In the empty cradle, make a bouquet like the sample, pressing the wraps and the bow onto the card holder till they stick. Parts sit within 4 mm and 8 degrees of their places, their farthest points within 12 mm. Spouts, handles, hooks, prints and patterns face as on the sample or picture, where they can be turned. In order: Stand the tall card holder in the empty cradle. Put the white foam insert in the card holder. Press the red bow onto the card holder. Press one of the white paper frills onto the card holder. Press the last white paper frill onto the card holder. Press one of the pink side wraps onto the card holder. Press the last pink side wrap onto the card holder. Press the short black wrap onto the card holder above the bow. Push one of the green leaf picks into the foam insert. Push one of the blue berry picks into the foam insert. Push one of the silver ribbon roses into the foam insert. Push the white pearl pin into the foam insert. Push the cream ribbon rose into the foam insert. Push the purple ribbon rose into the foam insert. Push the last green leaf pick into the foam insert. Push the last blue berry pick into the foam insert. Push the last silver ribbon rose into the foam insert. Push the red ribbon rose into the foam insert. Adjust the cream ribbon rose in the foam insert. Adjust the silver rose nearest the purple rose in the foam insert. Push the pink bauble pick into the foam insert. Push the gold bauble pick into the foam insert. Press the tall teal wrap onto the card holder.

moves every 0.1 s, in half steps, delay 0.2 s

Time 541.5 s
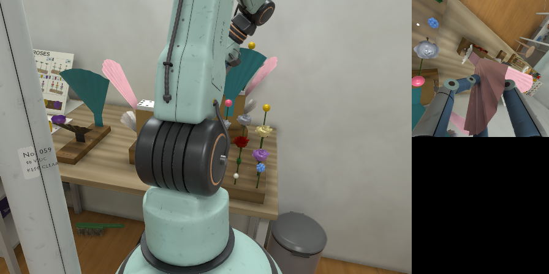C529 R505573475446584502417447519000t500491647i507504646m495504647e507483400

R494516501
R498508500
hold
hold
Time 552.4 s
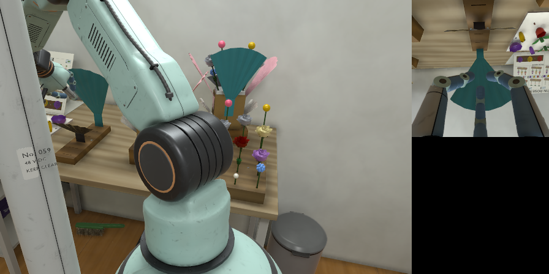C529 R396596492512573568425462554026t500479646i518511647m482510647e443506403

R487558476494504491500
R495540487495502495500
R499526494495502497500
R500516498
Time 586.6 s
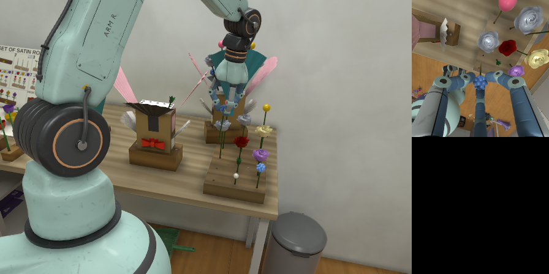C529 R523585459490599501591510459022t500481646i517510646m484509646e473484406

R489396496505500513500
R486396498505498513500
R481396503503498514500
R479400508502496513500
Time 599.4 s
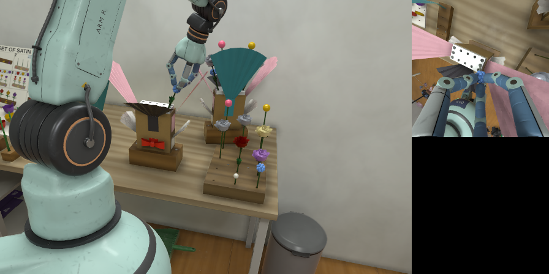C529 R487577478468594508588533464012t500486645i513508645m489507644e463482407

R524448503501488497500t500478502i520511502m480512502
R530448507504476496500
R533450512506468495500
R538454512505466493500
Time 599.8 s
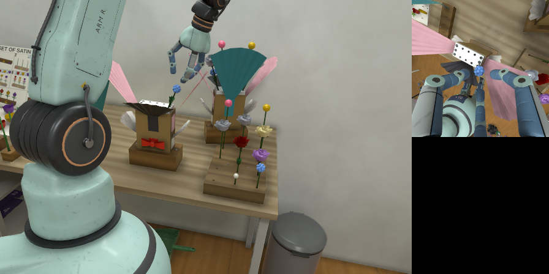C529 R491568478469595507590532470049t500466647i528516647m473516647e463482406

R539456510504464494500
R543458505504462494500
R547466503504464494500
R553476498504466494500
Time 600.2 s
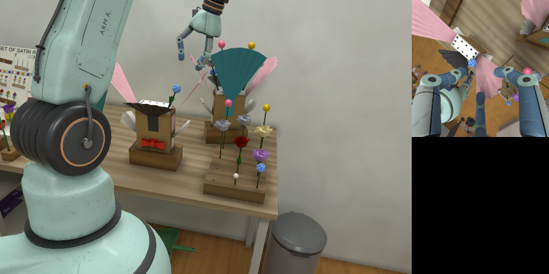C529 R498559480472596503596529493058t500463647i532519647m468519647e467484409

R561490492504466494500
R566512493505466493500
R566534498507464492500
R558546504507464492500
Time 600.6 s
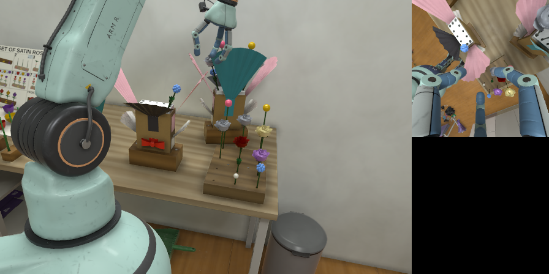C529 R512554480476597499594523523058t500462647i533519647m468519647e472487412

R549548509507464492500
R544548511506464490500
R540548513506464490500
R537548515507464492500
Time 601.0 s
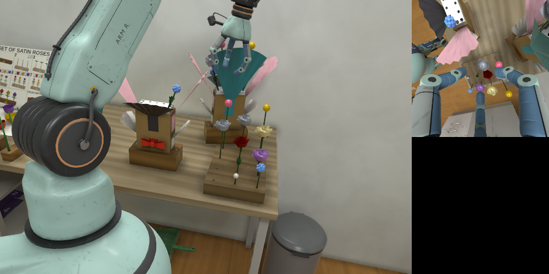C529 R523562480481598498587518546058t500462647i533519647m468519647e479492415

R535546516505464493500
R532546515504462491500
R531546513504462491500
R530546514505464493500
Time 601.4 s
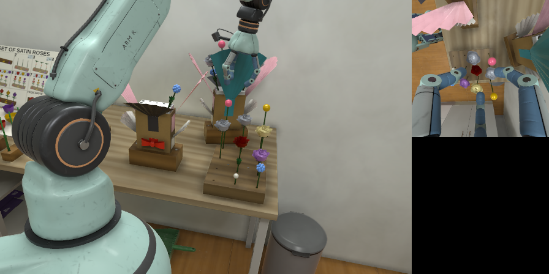C529 R533574484488599498569510572058t500462647i533519647m468519647e483498419

R530548514504464494500
R530548514503464492500
R528550515503462492500
R524550512503466492500
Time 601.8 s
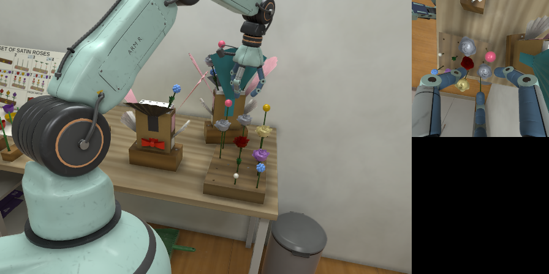C529 R539583486493600498550505587058t500462647i533519647m468519647e487503423

R519548511501472493500
R513548507502480495500
R509550504501488497500
R504552500
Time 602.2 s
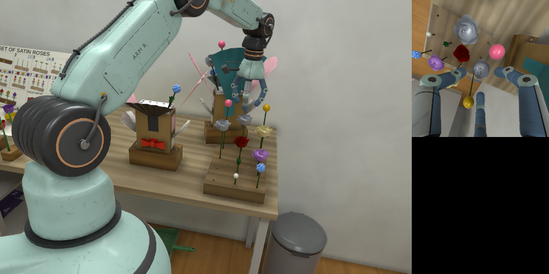C529 R545595489499600498524502597058t500462647i533519647m468519647e490509427

R500554500
R500542500
R500526500
R500512500
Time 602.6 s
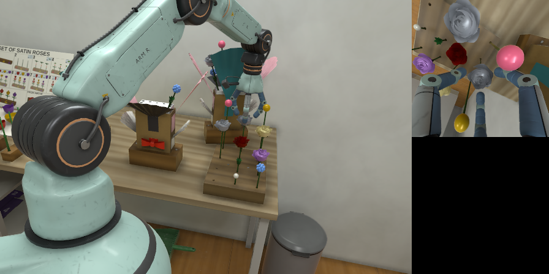C529 R545607490500600499521501598058t500462647i533519647m468519647e492513429

hold
hold
Rt500507500i494497500m505497500
Rt500513500i489494500m510494500
Rt500513500i489494500m510494500
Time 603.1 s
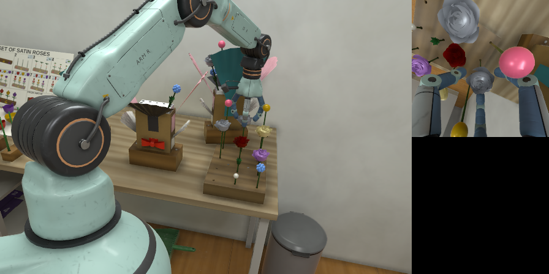C529 R545609490500600499521501598058t500462647i533519647m468519647e492515429

Rt500506500i494496500m509495500
Rt500501499i498499499m501499499
hold
Ri498499498
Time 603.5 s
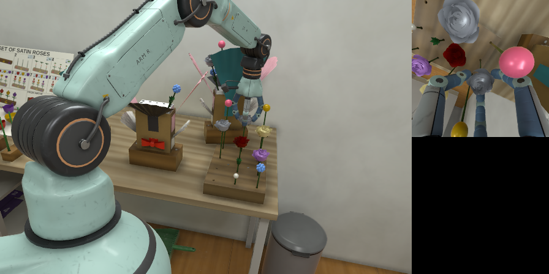C529 R545609490500600499521501598043t500472648i526515648m474516648e492515429

hold
hold
hold
R500488500
R500472500
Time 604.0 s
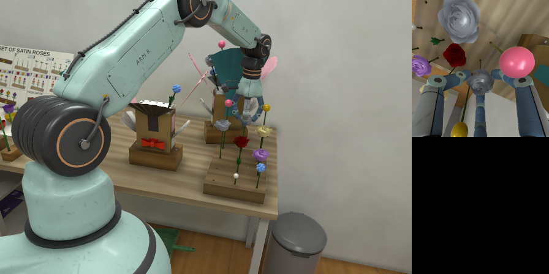C529 R545609490500600499521501598044t500471647i526515647m473516647e492515429

R500452500
R498436501502498499500
R493416504505498497500
R488406506506498495500
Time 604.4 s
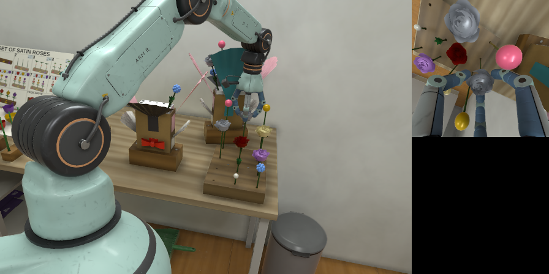C529 R545603490500600499521501598044t500471647i526515647m473516647e491512428

R481398507510498493500
R473396509512496492500
R465398506510496493500
R460402505511496495500
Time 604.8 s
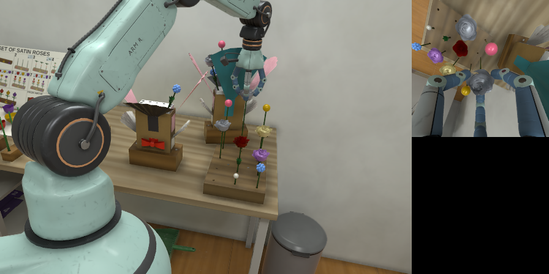C529 R543583491504600504520495598044t500471647i526515646m473516647e486503423

R452410507510496497500
R443424507509496500500
R436448510505496506500
R428472512499496512500
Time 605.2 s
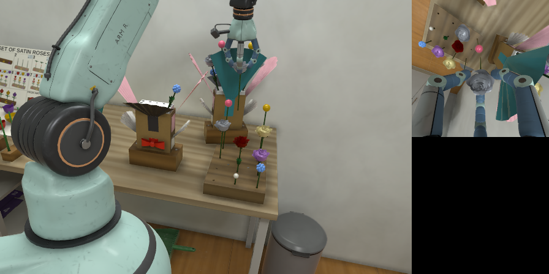C529 R536564492508599512516487598044t500471647i526515646m473516647e476492416

R420502516492496520500
R414522517487496527500
R420526507484498531500
R432518494484502531500
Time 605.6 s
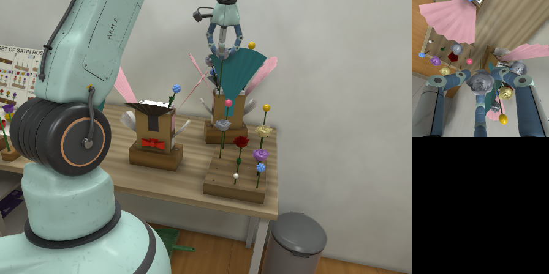C529 R518555495500599513514487598044t500471647i526515646m473516647e470488415

R440498479483504529500
R447480466484504526500
R459476463488504520500
R470484468492504515500
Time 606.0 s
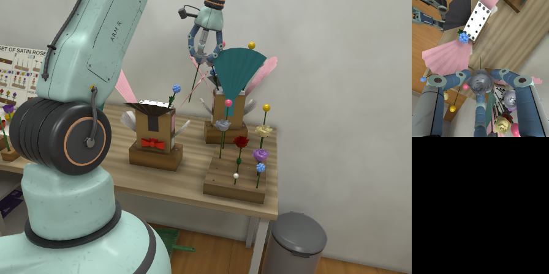C529 R503558495481598503516500599044t500471647i526515646m473516647e471491419

R480496479494504510500
R487504487
R492508493499500503500
R496506497
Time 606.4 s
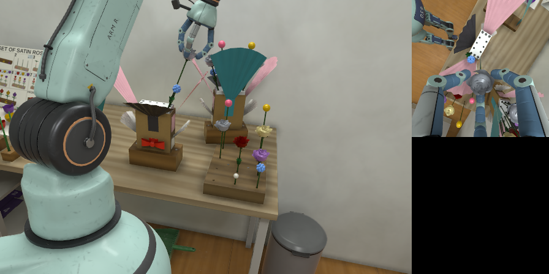C529 R494554487467594495519511598044t500471647i526515646m473516647e469489416

hold
Ri499499500m502499499
hold
hold
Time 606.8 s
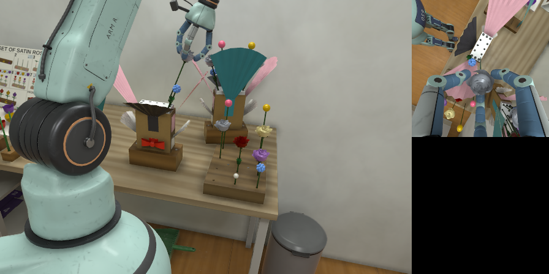C529 R493555486466594495519512598044t500471647i526515646m473516647e469488415

hold
R510502497499500498500m501500500
R519504493
R513506495
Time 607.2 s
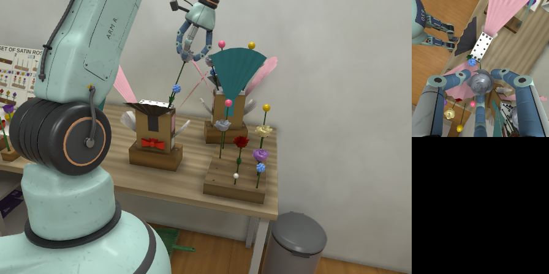C529 R493555486466594495518512598044t500471647i526515647m474515646e469488415

R504506498
R497508499
R496510500
R496510500
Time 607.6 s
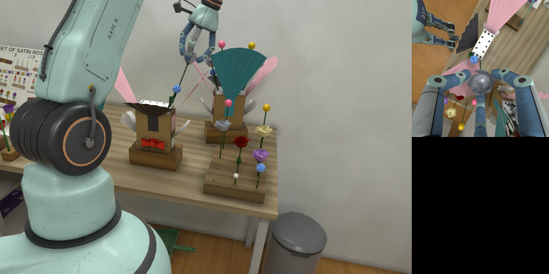C529 R495556485467594495519512598044t500471647i526515647m473516646e470489415

R497510499
hold
R500502500m501499500
Ri498499500
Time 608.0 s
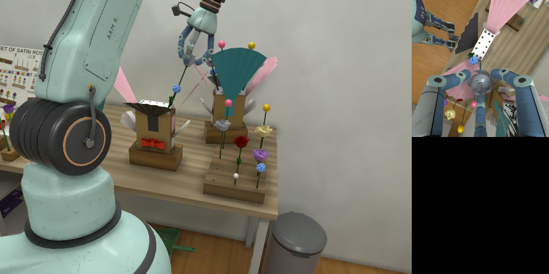C529 R495559485467594495519512598044t500471647i526515647m473516646e469489415

hold
Rt500503499i497498499m503498499
Rt500506498i493496497m507495498
Rt500506498i492496497m508495497
R498502501t500506498
R497506499i493496498
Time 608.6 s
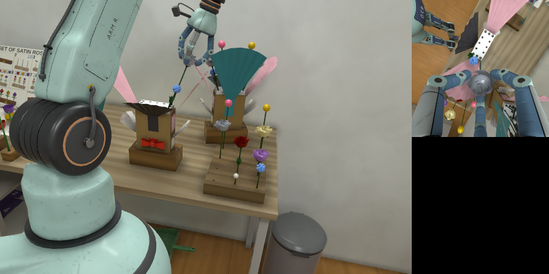C529 R495559485467594495519512598041t500473646i525514646m474515646e469489415

R497508499
R497508499t500504499m506497498
R498508501t500503500i496498499m504498500
R498506501
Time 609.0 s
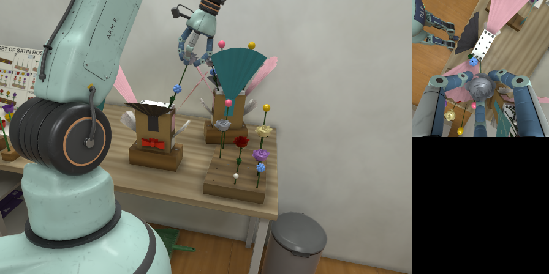C529 R494560485467594495519512598033t500476645i522512645m477513645e469489415

Rt500503499i496498499m504498499
Rt500504499i496497499m505498499
hold
hold
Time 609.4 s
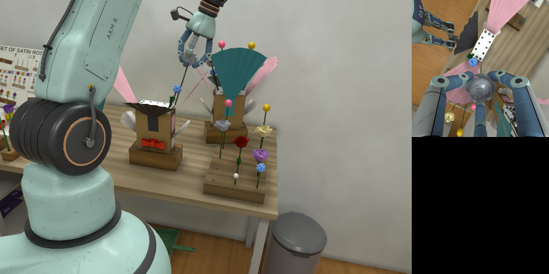C529 R494561485467594495519512598030t500478646i520511645m479512645e469489416

R500492500i495497498
R497486499m505497498
R493484499500500496500
R486486498500500491500
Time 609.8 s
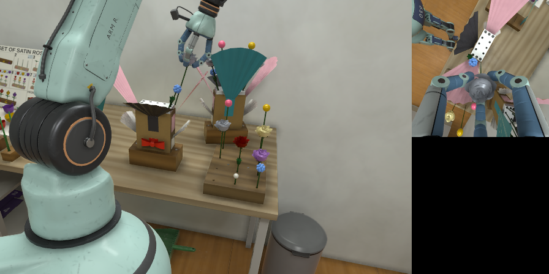C529 R494561485467594495519512598029t500478646i520511646m480512646e469489415

R477490498502500486500
R469496496503500483500
R466496495503500480500
R466496495503500479500
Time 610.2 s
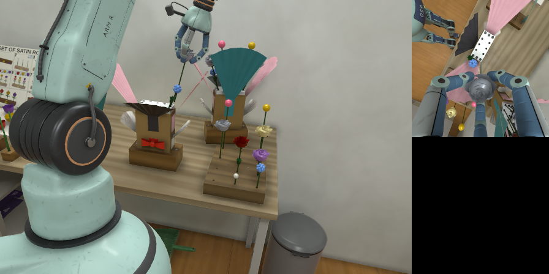C529 R492558485471596495519511598029t500478646i520511645m480512646e465486413

R467498497503500479500
R467498497503500479500
R471498497503500483500
R479498497503500487500
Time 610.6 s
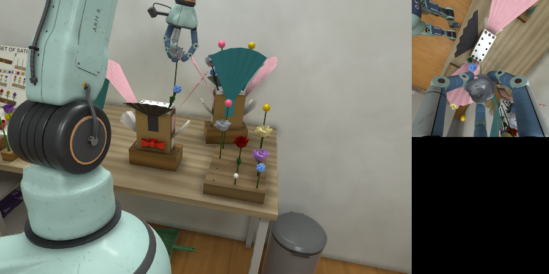C529 R484557484488599497520505598028t500479646i520511645m480512645e457481407

R486500498502500490500
R490500498
R496500500499500498500
R498500501
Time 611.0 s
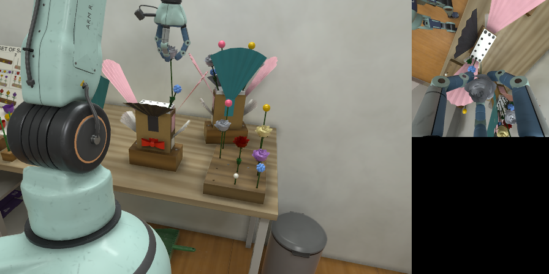C529 R480557483499600499521501598028t500479646i520511645m480512645e452479403

R500500500
hold
hold
hold
Rt500506498i492495497m508495497
